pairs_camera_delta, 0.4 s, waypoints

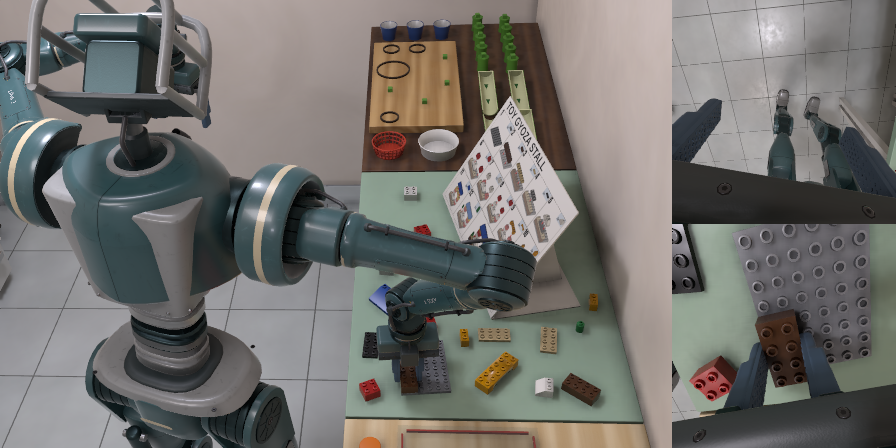R 138 288 1541, 7 75 66, 100 -7 -2, 30. L -324 -225 1674, 6 76 65, 93 20 -32, 110. Base. Camera 1257, -6 -75 -65

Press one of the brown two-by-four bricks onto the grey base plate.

R: position x=+0 y=+0 z=+0 rotation rx=+0.1 ry=+0.0 rz=+0.0 grip=+11 | L: position x=+0 y=+0 z=+0 | base forward=+0 left=+0 turn_left=+0.0
